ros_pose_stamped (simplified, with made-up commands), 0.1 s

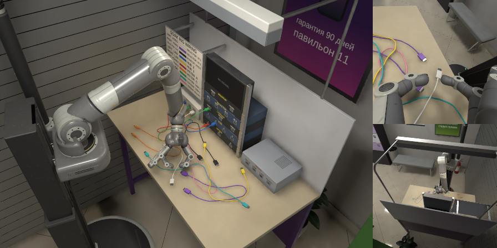R 454 -13 80, -26 -65 -71, -96 23 14, 25, tips 0 -25 158, 30 125 157, 0 23 160, -30 125 157. Camera 146 -994 1338, 25 68 -69, 94 -35 0
pose: {position: {x: 0.4543, y: -0.0125, z: 0.0803}, orientation: {x: 0.594, y: -0.710, z: 0.180, w: 0.333}}
gripper: {position: 0.0248}
thumb: {thumb_x: 0.0000, thumb_y: -0.0251, thumb_z: 0.1576}
index: {index_x: 0.0303, index_y: 0.1250, index_z: 0.1568}
middle: {middle_x: 0.0000, middle_y: 0.0230, middle_z: 0.1605}
ring: {ring_x: -0.0303, ring_y: 0.1249, ring_z: 0.1566}

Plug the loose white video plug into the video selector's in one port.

pose: {position: {x: 0.4470, y: -0.0154, z: 0.0747}, orientation: {x: 0.533, y: -0.754, z: 0.155, w: 0.350}}
gripper: {position: 0.0252}
thumb: {thumb_x: 0.0000, thumb_y: -0.0249, thumb_z: 0.1580}
index: {index_x: 0.0303, index_y: 0.1246, index_z: 0.1569}
ring: {ring_x: -0.0303, ring_y: 0.1244, ring_z: 0.1573}
